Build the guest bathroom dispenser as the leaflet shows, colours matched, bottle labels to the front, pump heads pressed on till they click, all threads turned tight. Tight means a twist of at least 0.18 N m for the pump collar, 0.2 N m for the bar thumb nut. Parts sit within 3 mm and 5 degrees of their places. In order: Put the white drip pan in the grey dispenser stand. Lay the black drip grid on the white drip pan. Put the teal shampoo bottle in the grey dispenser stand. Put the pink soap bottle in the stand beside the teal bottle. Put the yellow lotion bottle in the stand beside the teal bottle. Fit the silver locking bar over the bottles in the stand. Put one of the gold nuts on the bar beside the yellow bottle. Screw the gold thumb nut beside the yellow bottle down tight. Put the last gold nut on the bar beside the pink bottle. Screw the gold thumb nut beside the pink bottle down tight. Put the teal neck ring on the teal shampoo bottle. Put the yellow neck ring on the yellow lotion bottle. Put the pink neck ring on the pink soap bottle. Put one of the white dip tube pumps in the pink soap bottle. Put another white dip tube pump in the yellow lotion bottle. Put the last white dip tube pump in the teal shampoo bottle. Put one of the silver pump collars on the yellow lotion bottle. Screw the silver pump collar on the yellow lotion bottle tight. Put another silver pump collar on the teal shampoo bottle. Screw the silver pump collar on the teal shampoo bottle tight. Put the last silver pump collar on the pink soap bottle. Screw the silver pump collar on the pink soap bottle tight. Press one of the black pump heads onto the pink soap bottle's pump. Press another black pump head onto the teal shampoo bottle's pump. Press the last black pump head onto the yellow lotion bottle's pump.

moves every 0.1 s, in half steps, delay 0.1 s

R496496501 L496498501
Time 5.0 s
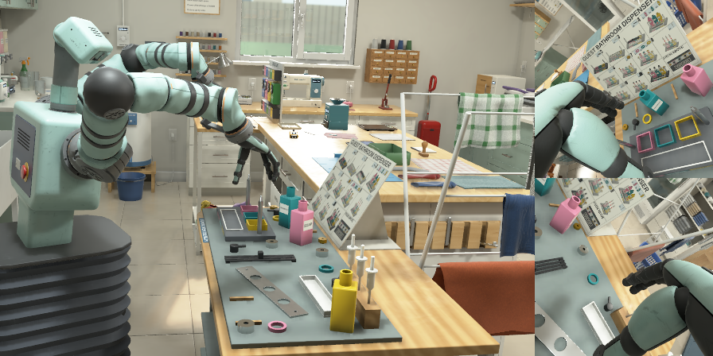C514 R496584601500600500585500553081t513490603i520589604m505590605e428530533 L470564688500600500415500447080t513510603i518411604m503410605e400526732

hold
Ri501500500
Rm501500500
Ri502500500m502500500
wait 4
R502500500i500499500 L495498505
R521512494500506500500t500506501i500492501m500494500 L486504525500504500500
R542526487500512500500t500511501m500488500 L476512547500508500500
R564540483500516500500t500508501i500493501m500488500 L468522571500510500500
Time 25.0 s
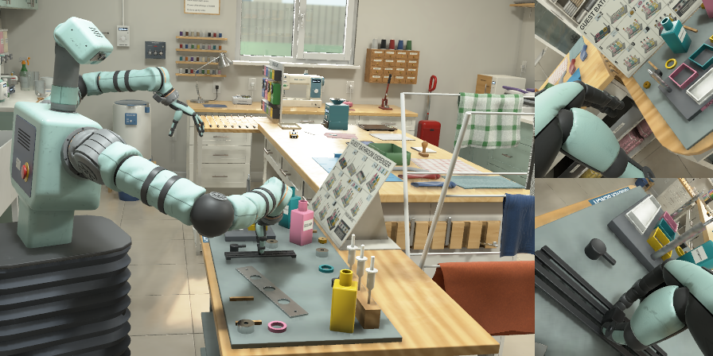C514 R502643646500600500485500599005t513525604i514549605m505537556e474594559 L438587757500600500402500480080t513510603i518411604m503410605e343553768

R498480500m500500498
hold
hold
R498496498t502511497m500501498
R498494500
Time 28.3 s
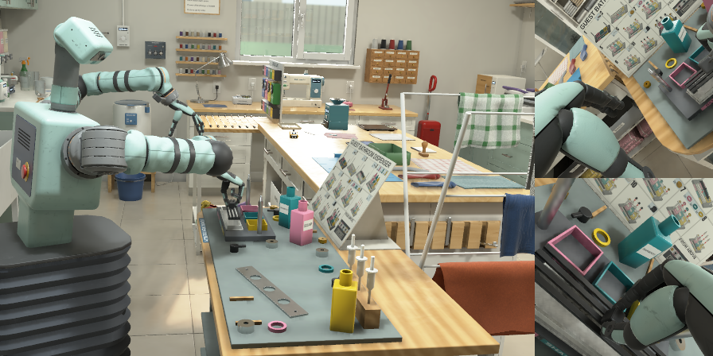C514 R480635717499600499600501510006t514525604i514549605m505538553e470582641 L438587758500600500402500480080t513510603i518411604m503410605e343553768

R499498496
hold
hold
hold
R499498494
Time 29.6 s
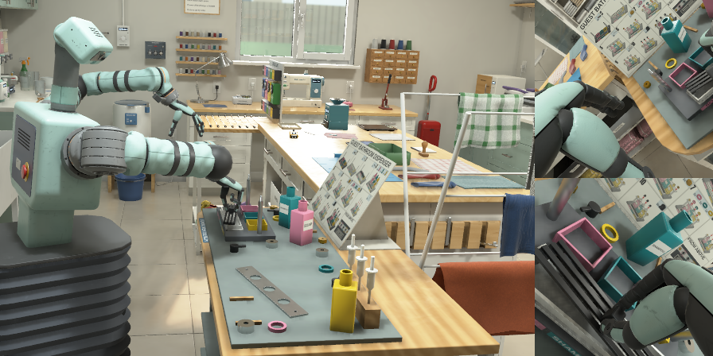C514 R479638717498600499599502513005t516526604i513549606m505538552e470584640 L437587757501600500402500480080t513510603i518411604m503410605e343553768

Ri502488495
R499518496t498509498
hold
hold
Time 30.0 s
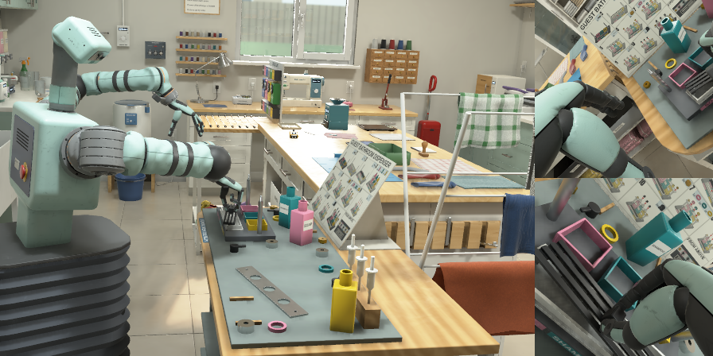C514 R479638717499600500599501513005t516526604i513549605m505538552e469584640 L437587757501600500402501480080t513510603i518411604m503410605e343553768

R499516496
R499514496498500502500
R502504498494502503500
R502494502489504506500
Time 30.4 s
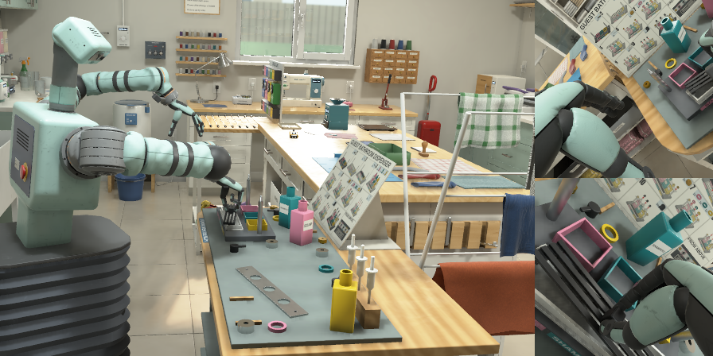C514 R480638717498600498599503512006t515525604i513548605m505538552e469584641 L437587757500600500402500480080t513510603i518411604m503410605e343553768

R505490503489504506500
R502490502490504504500
R501494496
R501498494498500500500t501511497
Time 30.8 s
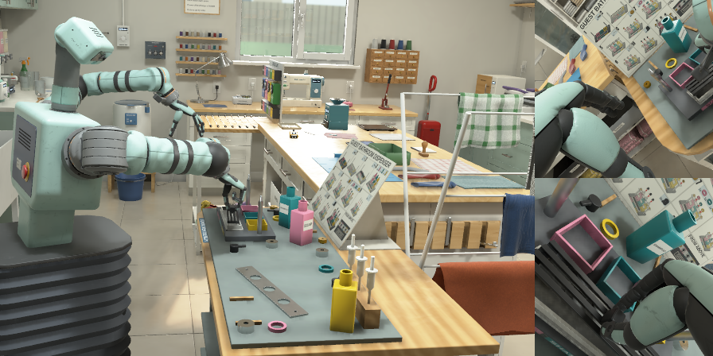C514 R480637718494599491599507509006t514525604i513548605m505538552e467583644 L438587758500600500402500480080t513510603i518411604m503410605e343553768

R499500496
R498500500
R498500500
R495498497
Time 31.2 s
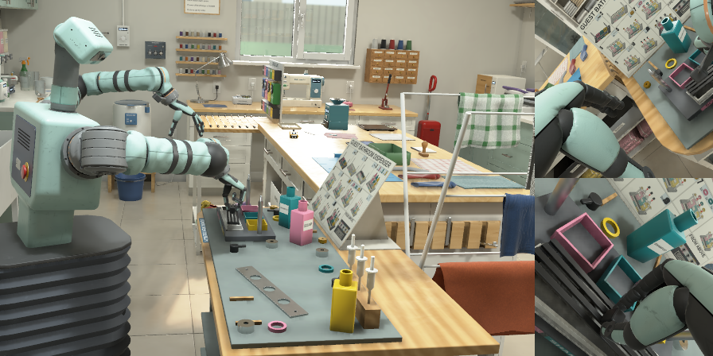C514 R481638718494599491599507509006t514525604i513548605m505538552e466583645 L438587757500600500402500480080t513510603i518411604m503410605e343553768

hold
R497498492
R501498492
Rt502512497i502490497
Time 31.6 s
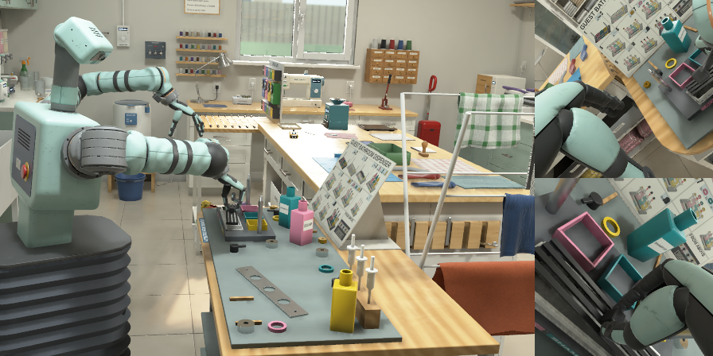C514 R480638717494599491599507509006t514525604i513548605m505538552e466583644 L438587757501600500402500480080t513510603i518411604m503410605e343553768

R502498498
R502498500
hold
R498498498
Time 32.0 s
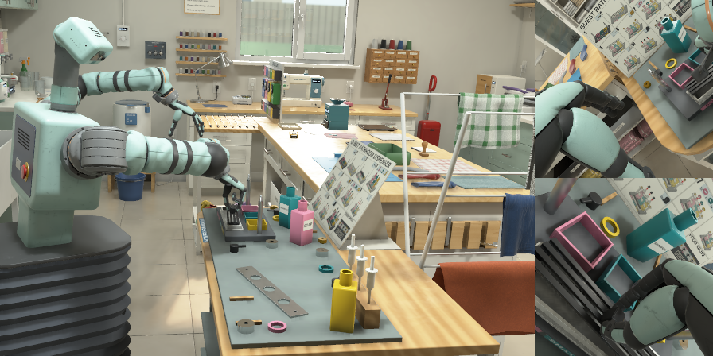C514 R481638718494599491599507510006t514525604i514549606m505538552e466583645 L438587757501600500402500480080t513510603i518411604m503410605e343553768

R497502496
R497508496
R497512496
R497516496t502510497
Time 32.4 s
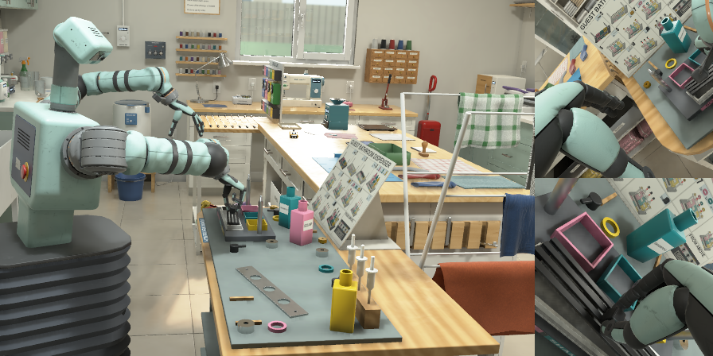C514 R480638718494599491599507509005t514526604i514549606m505538552e466583645 L437587757501600500402501480080t513510603i518411604m503410605e343553768

hold
Rt499510497i501488496
hold
hold
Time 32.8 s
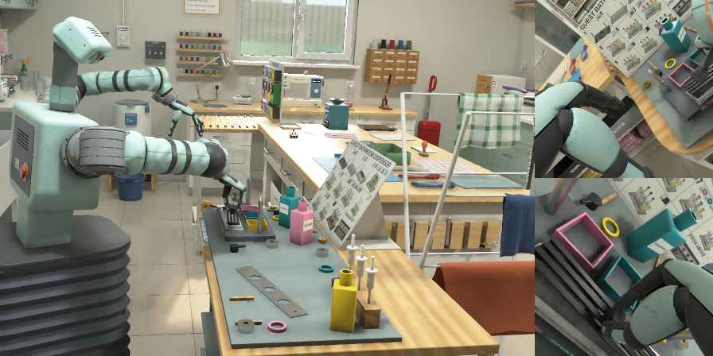C514 R480638718494599491599506509005t514525604i513549606m505538552e466584645 L437587757501600500402501480080t513510603i518411604m503410605e343553768

R500502498498502498500
R502490502495502497500
R504490501495500497500
R504494497
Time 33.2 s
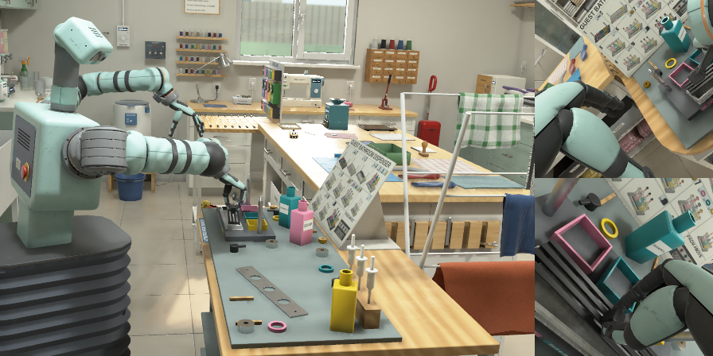C514 R481638718495599489599505508006t513525604i513549606m505538552e465583646 L438587758500600500402500480080t513510603i518411604m503410605e343553768

R499498496
R496500499
R494498499
R495498497
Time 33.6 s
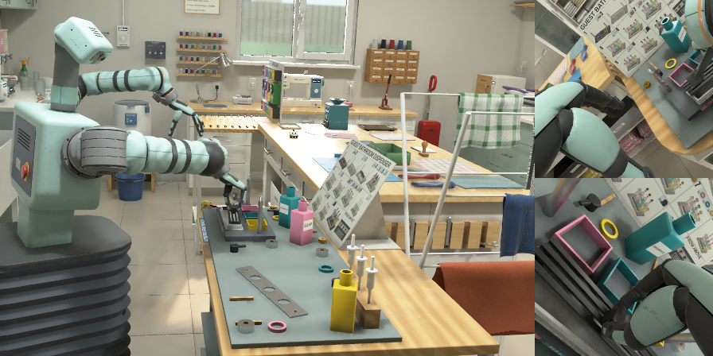C514 R481638719496599489600505509006t513525604i513549606m505538552e464583647 L437587757501600500402501480080t513510603i518411604m503410605e343553768

R497498494
R497498492
R499496492
R503496493
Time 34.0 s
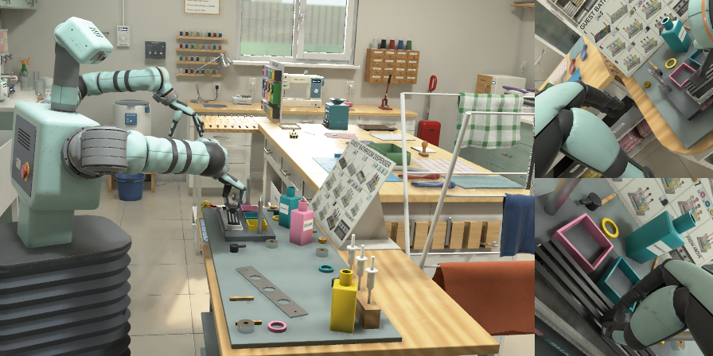C514 R481638718496599489599505509006t513525604i513549606m505538552e465583646 L438587758500600500402500480080t513510603i518411604m503410605e343553768

R504498497
R502498500
hold
R498496498
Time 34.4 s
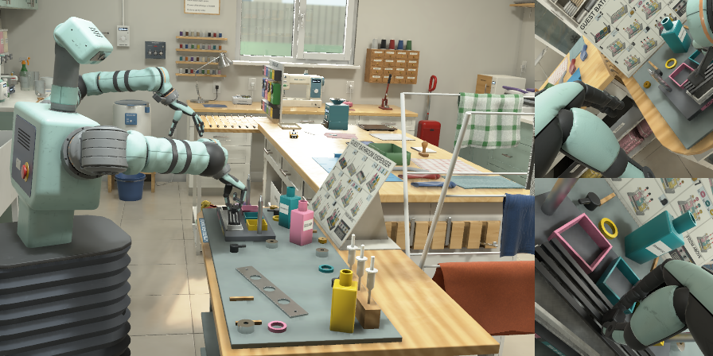C514 R481638718496599489600505509006t513525604i513549606m505538552e465583646 L438587757500600500402500480080t513510603i518411604m503410605e343553768

R495500497
R497506496
R499508496
R499512496
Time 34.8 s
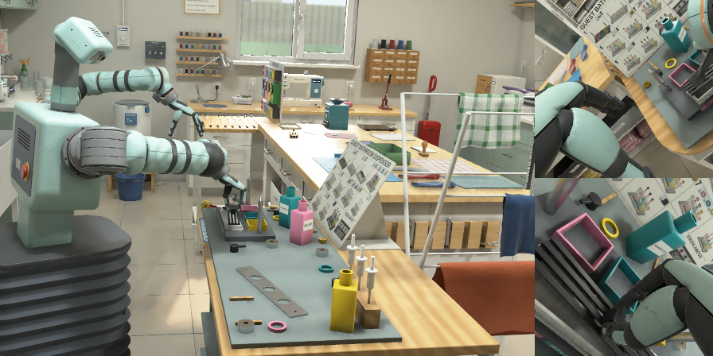C514 R481639718496599489600505509006t513525604i513548606m505538552e464583646 L437587757501600500402501480080t513510603i518411604m503410605e343553768

hold
Rt502511497i502490496
hold
hold
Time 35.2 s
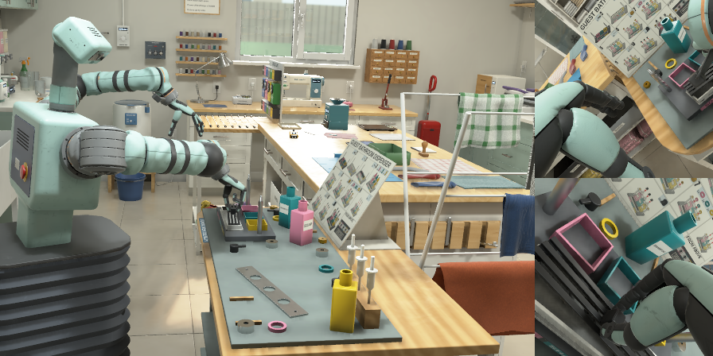C514 R481639718497599489600504509006t513524604i513547605m505538552e464584647 L437587757501600500402501480080t513510603i518411604m503410605e343553768

R497500494498496500500
R497490492497490496500i501492498
R497488494497490496500
R497488494498492498500
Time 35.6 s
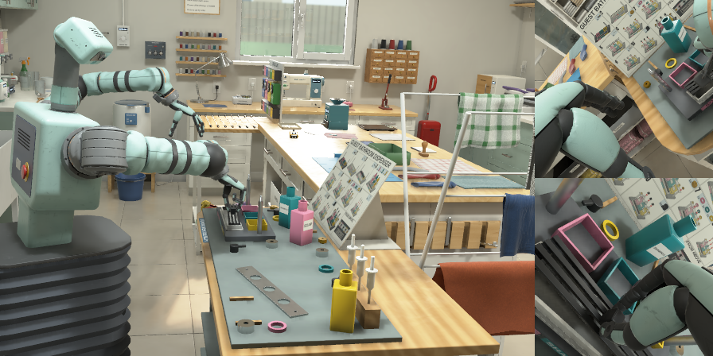C514 R481638718499599487599503513006t514524604i513548605m505538552e465583646 L438587758500600500402500480080t513510603i518411604m503410605e343553768

R499492494t500511497i502489496
R501498494500498500500
R502502498
R498502502
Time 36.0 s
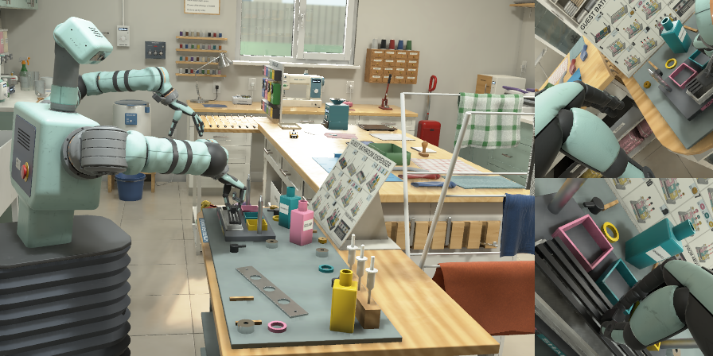C514 R481638717500599487599502516006t514525604i513548606m505538552e466583645 L437587757501600500402501480080t513510603i518411604m503410605e342553768

R494500501
R493498497
R495498493
R496500490
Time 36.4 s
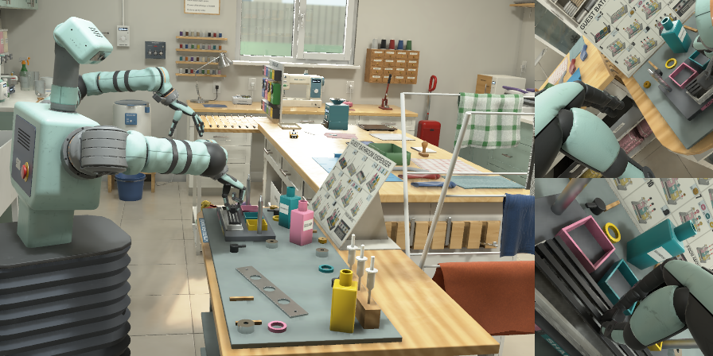C514 R481638718500599487599502516006t514525604i513548606m505538552e465583645 L438587758500600500402500480080t513510603i518411604m503410605e343553768

R501498492
R503498493
R504496497
R504496499
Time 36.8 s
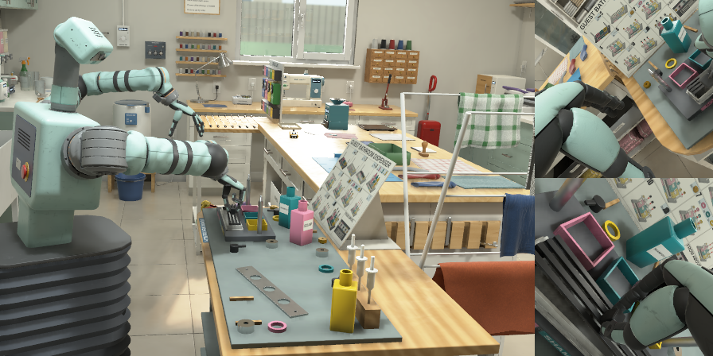C514 R481638717500599487599502516006t514525604i513548606m505538552e466583644 L438587757500600500402500480080t513510603i518411604m503410605e343553768

R500496500
R496498499
R495502497
R497506496
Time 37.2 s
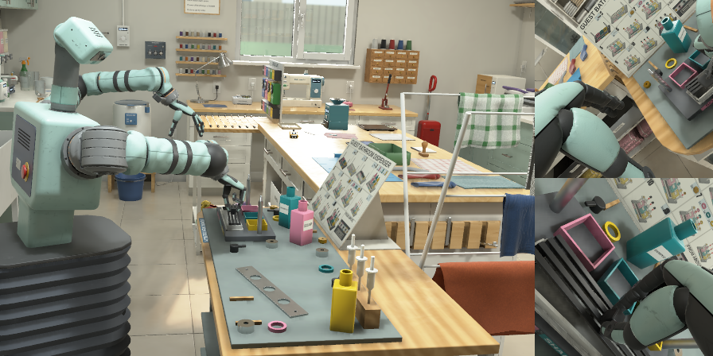C514 R481639718500599487599502516006t514525604i513548606m505538552e466584645 L438587758500600500402500480080t513510603i518411604m503410605e343553768

R497508496
R497512496
R499514496
hold
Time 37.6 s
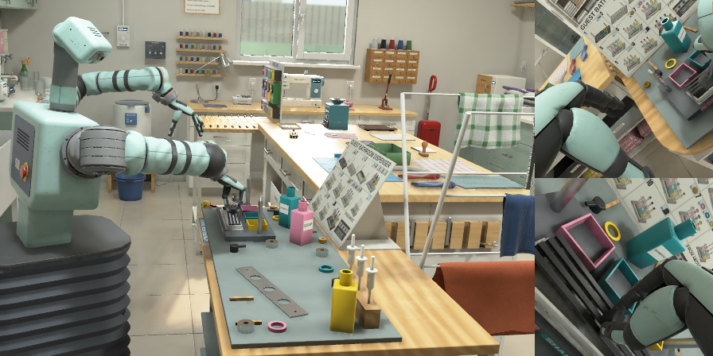C514 R481639718501599487599501516006t514524604i513548605m505538552e465584645 L437587757501600500402501480080t513510603i518411604m503410605e343553768

hold
R497498496498498502500
R495486495498496500500
R493484495496494499500
R491486495496492501500
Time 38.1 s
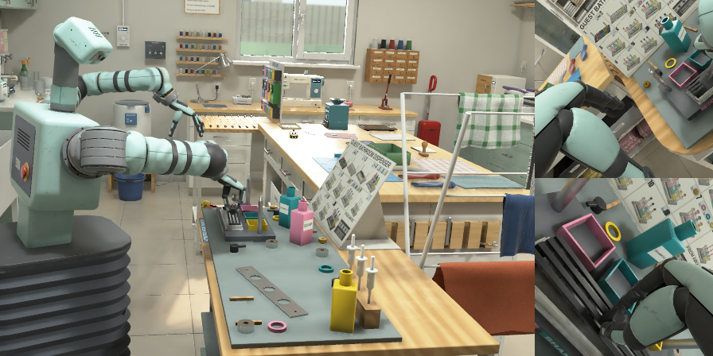C514 R481638717501599486598501518006t514524604i514548605m505538552e466583645 L438587758500600500402500480080t513510603i518411604m503410605e343553768

R491492495496494501500
R495494495498498500500
R499496496
hold
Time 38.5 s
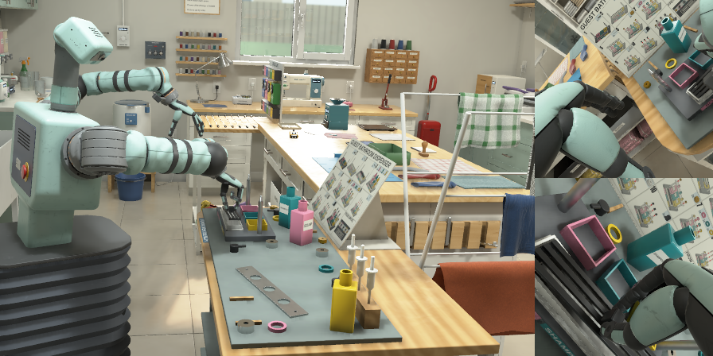C514 R480637717502599484598502521006t514524604i514548605m505538552e466583645 L437587757501600500402501480080t513510603i518411604m503410605e342553768

hold
hold
R497500496506500499500
R497504494512502500500
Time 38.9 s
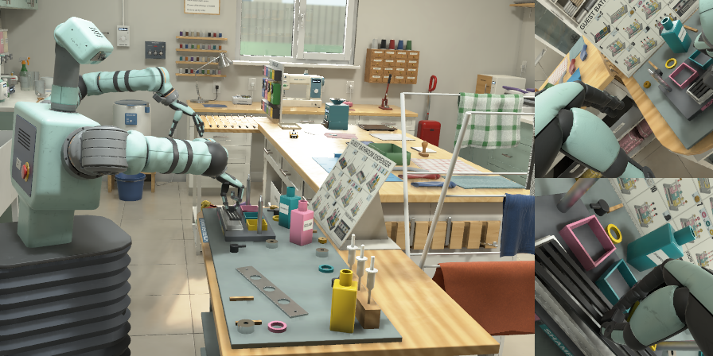C514 R480637717501599484598502521006t514524604i514548605m505538552e467583644 L438587758500600500402500480080t513510603i518411604m503410605e343553768

R499508494514502502500
R499508494513500502500
R499510496508500501500
R499510496
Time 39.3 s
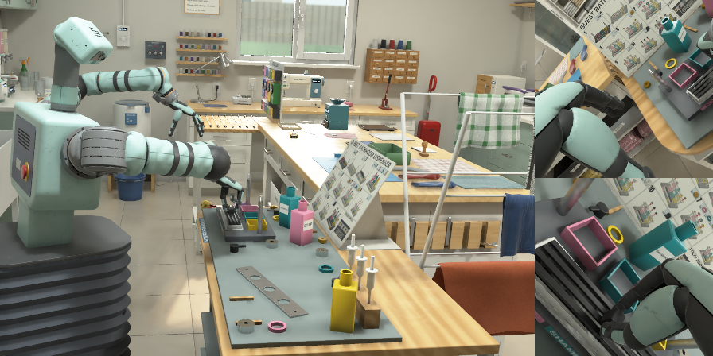C514 R480639717501600493598501521006t514524604i514548605m505538552e469585641 L438587757500600500402500480080t513510603i518411604m503410605e343553768

R497504496
hold
hold
R500496498
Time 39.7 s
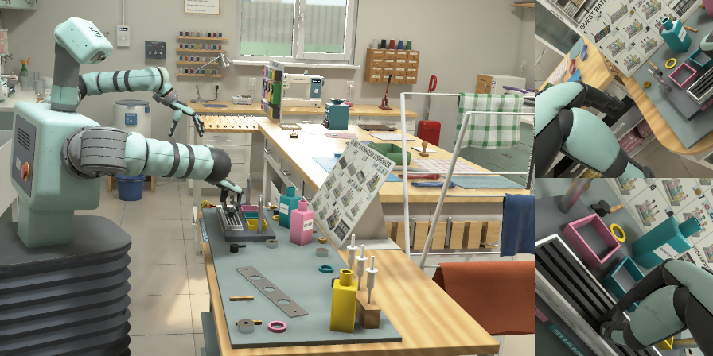C514 R480641717501600494598501521006t514524604i514548605m505538552e469586641 L438587758500600500402500480080t513510603i518411604m503410605e342553768

hold
hold
hold
Li501500500m501500500
Li502500500
Lm502500500
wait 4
Rt500508498i501492497
Rt500503499i500497499
Rt500499500i500501500
Rt500499500i500501500
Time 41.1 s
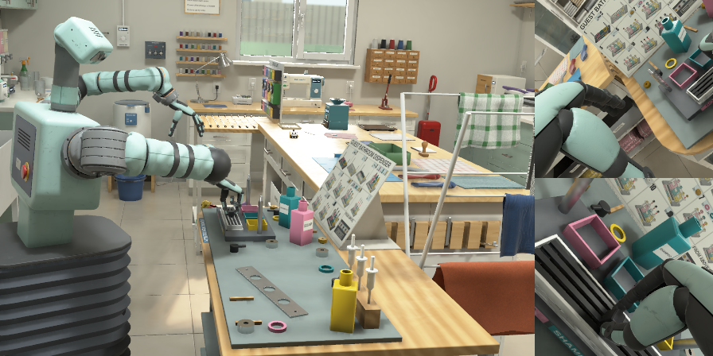C514 R480641717501600494598501521008t514523604i513549606m505538552e469586641 L438587757500600500402500480080t513510603i520411604m506411605e343553768

Rt500498500i500502500
Rt500498500i500502500
Rt500495500i500507500m500500501
Rt500497500i500507500m500500502
Rt499498500m500499506
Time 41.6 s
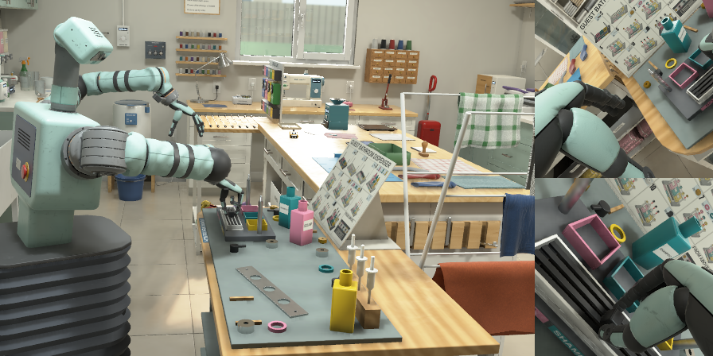C514 R480641717501600494598501521011t514521604i513552606m505538553e469586641 L438587757500600500402500480080t513510603i520411604m506411605e343553768

Ri499505500m500499504
R499494496i499505500m500499506
R499478496i499504500m500500505
R501458494t500501500
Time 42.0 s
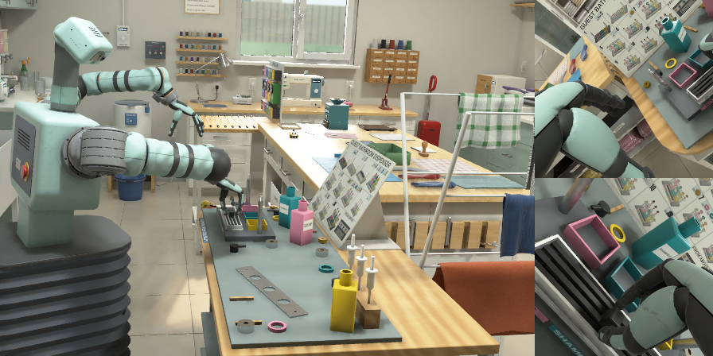C514 R480640717501600494598501521015t513519604i513558605m505536559e469585641 L438587758500600500402500480080t513510603i520411604m506411605e343553768

R505450481500496500500i500499500
R510448466500490500500m500500501
R517446444502484502500
R523444425502480502500
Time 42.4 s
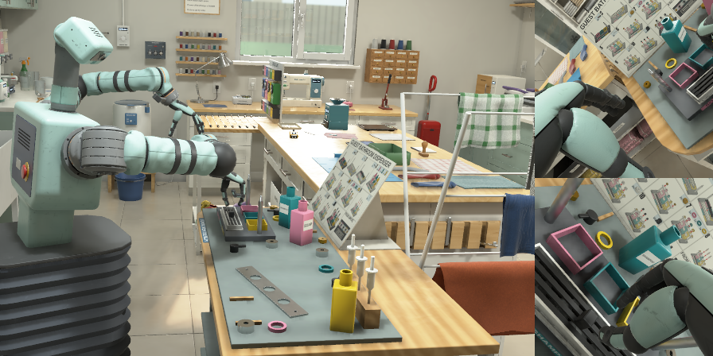C514 R481631713501600495597500524015t513520604i513558605m505537562e473581636 L438587758501600500402500480080t513510603i520411604m506411605e343553768

R528444416500478502500
R530444416500478502500
R530442416500478502500
R528442416500478502500
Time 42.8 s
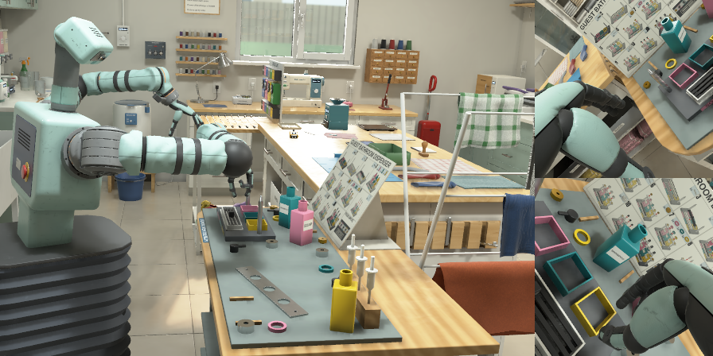C514 R487619697501600497592500540014t513520604i513558605m505536562e483575616 L438587757501600500402500480080t513510603i520411604m506411605e342553768

R528444414500478502500
R530446414500476502500
R532446413500476502500
R529446412500476502500
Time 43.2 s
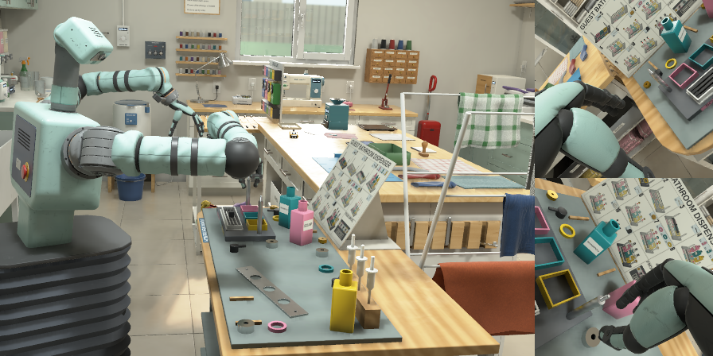C514 R494607679501600498583500555014t513521604i513558605m505536562e487570593 L438587757501600500402501480080t513510603i520411604m506411605e342553768

R529446412500476502500
R530446414500478502500
R528448418500478502500
R525452425500478502500
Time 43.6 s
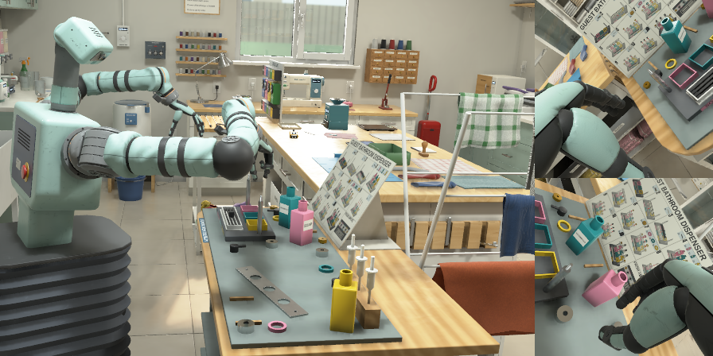C514 R501595660501600499572500569014t513521604i513558605m505536562e483565570 L438587757501600500402500480080t513510603i520411604m506411605e342553768

R522460439502484502500
R515472457500490500500
R506484479500494500500
hold
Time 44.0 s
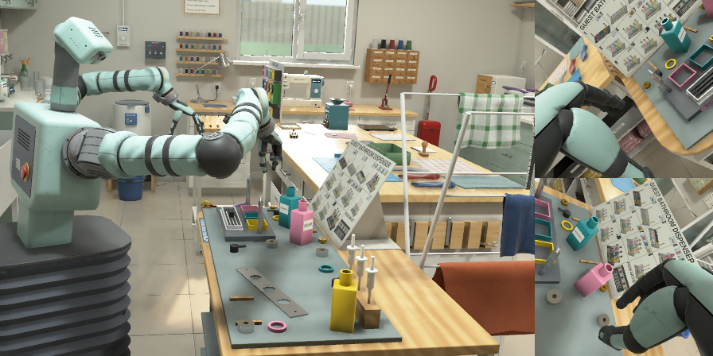C514 R506587647500600500563499578014t513521604i513558605m505536562e477562558 L438587757500600500402500480080t513510603i520411604m506411605e343553768

R498498498
hold
B500500499
B501501491
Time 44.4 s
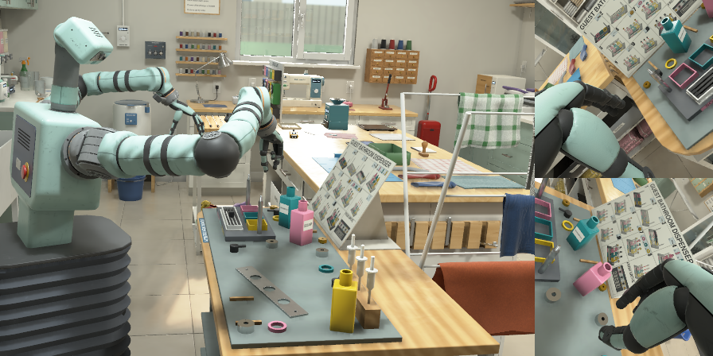C514 R506587646500600501562499579014t513521604i513558605m505536562e476561557 L438587757500600500402500480080t513510603i520411604m506411605e343553768

B502503477
B503505462
B505506449
B506507439
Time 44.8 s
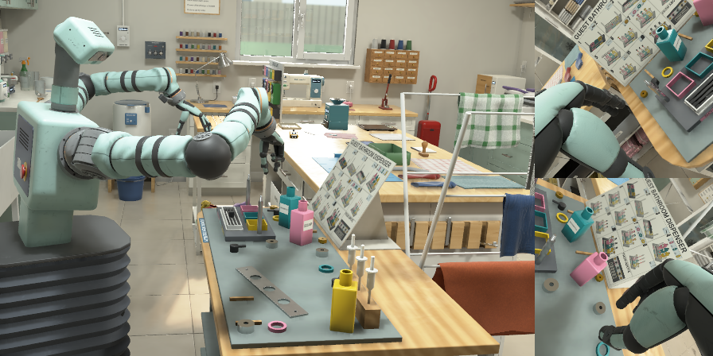C514 R507587638500600501567499574014t513521604i513558605m505536562e471561551 L446587753500600500401500487080t513510603i520411604m506411605e352553770

B506508434
B506508433
B506507437
B505506445
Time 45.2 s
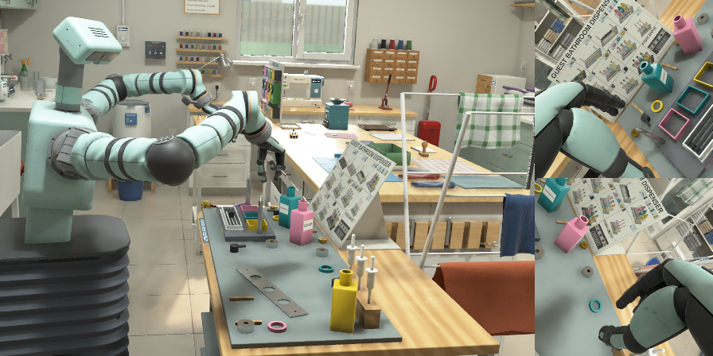C514 R505587612500600501582499558014t513521604i513558605m505536562e448561534 L471587738500600500400500509080t513510603i520411604m506411605e386553775

B504505458
B503503473
B501501488
hold
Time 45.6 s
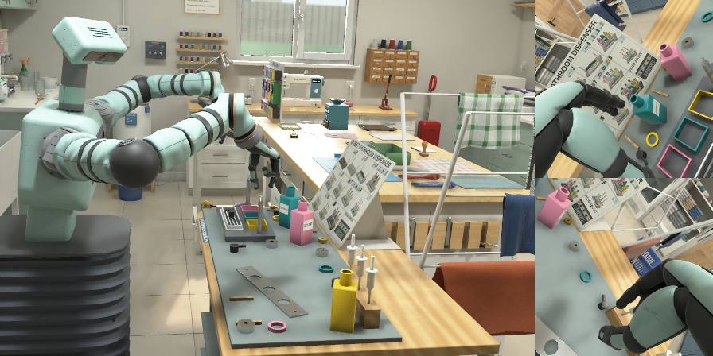C514 R502587598500600501588499548014t513521604i513558605m505536562e439561528 L482587728500600500402500520080t513510603i520411604m506411605e398553775

hold
hold
hold
hold
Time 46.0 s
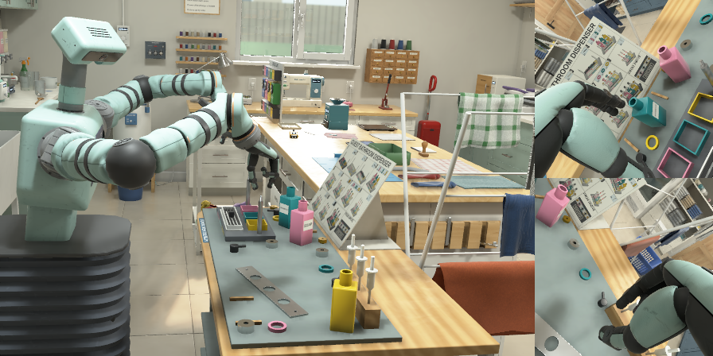C514 R501586598500600501588499548014t513521604i513558605m505536562e439561528 L482587728500600500402500520080t513510603i520411604m506411605e398553775

L514508498500490500500t500496501i500506501m500505500
L532520496500480500500
L546530494500472500500t500496501m500505500
L556538492500468500500t500495501m500501500
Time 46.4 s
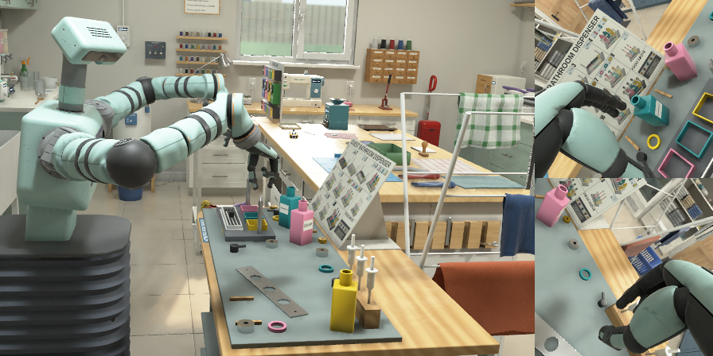C514 R501587598500600500588499548014t513521604i513558605m505536562e439561528 L485589727500600500401500512080t513508604i520416605m506414605e402554774

L559540492502464498500t500488502i500505501m500504501
L560540494502462498500t500497500i500501500m500502500
L560540494502464498500t500493501i500504501m500505500
L559540492502464498500t500505499i500498500m500500499
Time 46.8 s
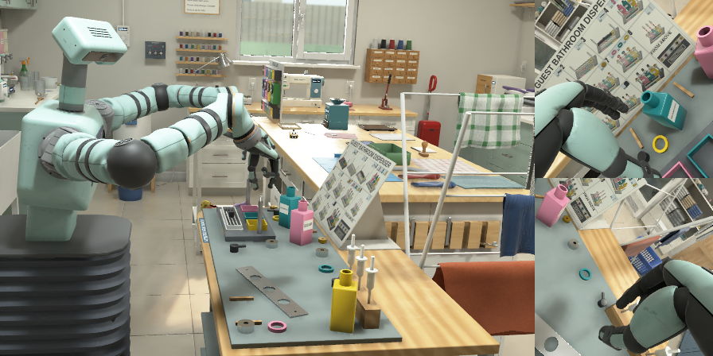C514 R502587598500600500588500548014t513521604i513558605m505536562e439561528 L499599726500600500401500486068t513499606i520420606m505418606e415559768

L557540492502464498500m500499500
L560542494502464498500
L560542494500462500500
L558540494500464500500
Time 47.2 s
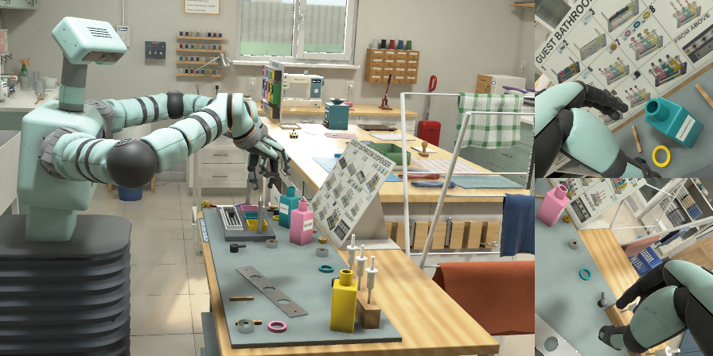C514 R501587598500600500588499548014t513521604i513558605m505536562e439561528 L512608725500600500409500460073t513503605i520418606m506418605e429564758

L550536493502468498500
L540530495502474498500
L524528498502484498500
L508528501
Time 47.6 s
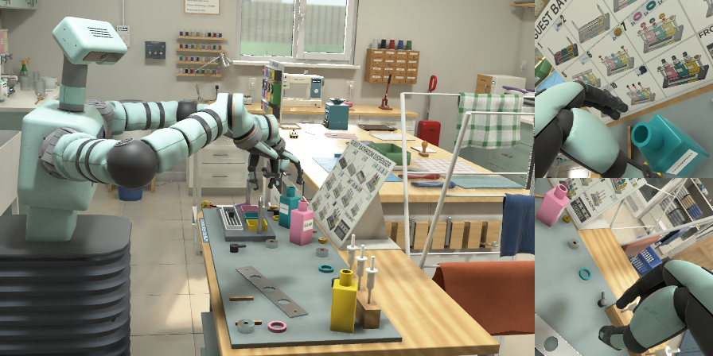C514 R502587598500600501588499548014t513521604i513558605m505536562e439561528 L524617724499600500421499439074t513504605i520418606m506417605e439569745

L500516500
hold
hold
hold
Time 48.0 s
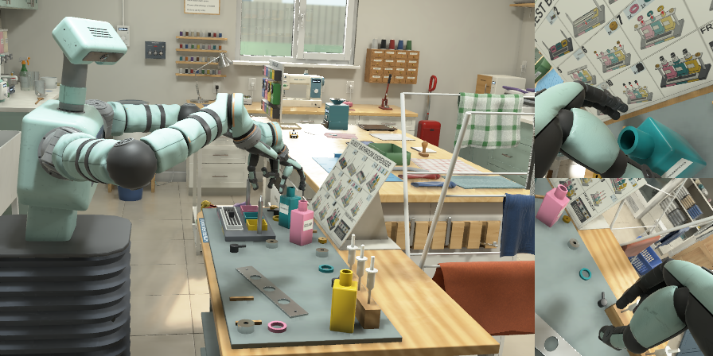C514 R501587598500600501588499548014t513521604i513558605m505536562e439561528 L526621724500600500423500437074t513504605i520418606m506417605e440571743

L494514501500496498500t500496500i500503500m500505500
L492530501500494498500
L494532501t500496500
L496526501t500496500i500502500m500505500
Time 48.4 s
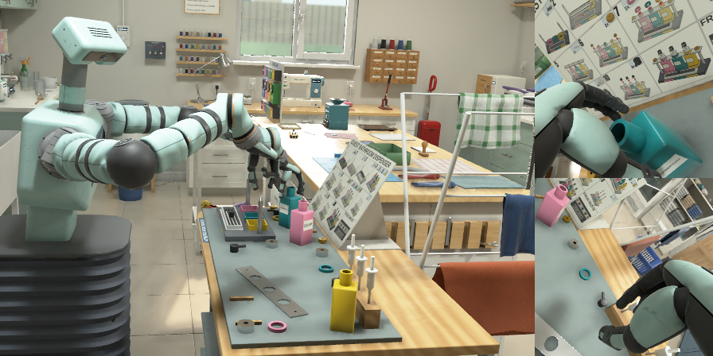C514 R502587598500600501588499548014t513521604i513558605m505536562e439561528 L525626724500600500424501435067t513501605i520421606m505421605e440573744

L496516501t500496500i500502500m500505500
Lt500496500m500505500
Lt500496500i500502500m500505500
Lt500496500i500502500m500505500
